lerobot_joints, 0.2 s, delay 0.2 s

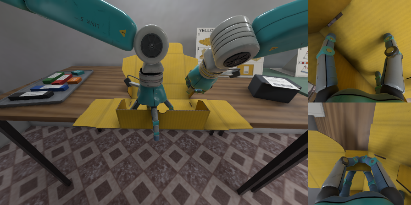R joints 76 43 -88 106 -146 69 137, 541 -133 845, 65 3 -76, -57 67 -46, 4, tips 0 -8 123, 7 0 123, 0 10 122, -9 0 123. L joints 87 21 -96 86 -93 67 95, 420 19 792, 0 0 -100, 98 22 0, 126, tips 0 73 123, 73 0 123, 0 -72 123, -73 0 123. Torso joints 419. Base. Head 2 34. Camera 164 3 1030, 83 3 -56, 3 -100 0
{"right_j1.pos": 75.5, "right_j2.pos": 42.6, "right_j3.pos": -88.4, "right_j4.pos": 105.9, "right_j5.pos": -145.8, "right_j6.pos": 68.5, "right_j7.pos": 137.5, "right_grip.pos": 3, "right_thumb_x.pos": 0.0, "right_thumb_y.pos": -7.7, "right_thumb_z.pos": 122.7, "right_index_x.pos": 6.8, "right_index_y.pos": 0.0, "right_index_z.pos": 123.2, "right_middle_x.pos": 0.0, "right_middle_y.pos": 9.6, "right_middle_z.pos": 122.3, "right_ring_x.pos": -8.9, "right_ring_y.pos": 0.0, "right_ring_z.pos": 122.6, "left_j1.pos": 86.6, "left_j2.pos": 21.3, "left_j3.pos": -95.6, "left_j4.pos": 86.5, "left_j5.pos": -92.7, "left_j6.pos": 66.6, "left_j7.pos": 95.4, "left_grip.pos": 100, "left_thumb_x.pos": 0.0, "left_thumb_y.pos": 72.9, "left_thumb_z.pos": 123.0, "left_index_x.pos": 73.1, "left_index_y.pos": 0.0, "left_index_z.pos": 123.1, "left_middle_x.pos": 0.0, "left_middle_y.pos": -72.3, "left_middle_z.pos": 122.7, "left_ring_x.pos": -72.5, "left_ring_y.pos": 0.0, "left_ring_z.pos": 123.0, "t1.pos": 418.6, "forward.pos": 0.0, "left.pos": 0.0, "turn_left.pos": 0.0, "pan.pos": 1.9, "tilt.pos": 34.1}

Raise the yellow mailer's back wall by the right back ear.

{"right_j1.pos": 74.2, "right_j2.pos": 42.8, "right_j3.pos": -90.2, "right_j4.pos": 109.2, "right_j5.pos": -148.2, "right_j6.pos": 70.1, "right_j7.pos": 140.7, "right_grip.pos": 0, "right_thumb_x.pos": 0.0, "right_thumb_y.pos": 1.4, "right_thumb_z.pos": 117.9, "right_index_x.pos": -7.1, "right_index_y.pos": 0.0, "right_index_z.pos": 114.2, "right_middle_x.pos": 1.0, "right_middle_y.pos": -0.6, "right_middle_z.pos": 116.2, "right_ring_x.pos": 3.3, "right_ring_y.pos": 0.0, "right_ring_z.pos": 115.4, "left_j1.pos": 85.4, "left_j2.pos": 20.6, "left_j3.pos": -95.8, "left_j4.pos": 84.2, "left_j5.pos": -91.5, "left_j6.pos": 66.6, "left_j7.pos": 93.1, "left_grip.pos": 94, "left_thumb_x.pos": 0.0, "left_thumb_y.pos": 68.1, "left_thumb_z.pos": 124.9, "left_index_x.pos": 65.7, "left_index_y.pos": 0.0, "left_index_z.pos": 125.3, "left_middle_x.pos": 0.0, "left_middle_y.pos": -72.9, "left_middle_z.pos": 123.3, "left_ring_x.pos": -66.9, "left_ring_y.pos": 0.0, "left_ring_z.pos": 125.5, "t1.pos": 417.6, "forward.pos": -0.1, "left.pos": 0.0, "turn_left.pos": 0.0, "pan.pos": 1.9, "tilt.pos": 34.0}
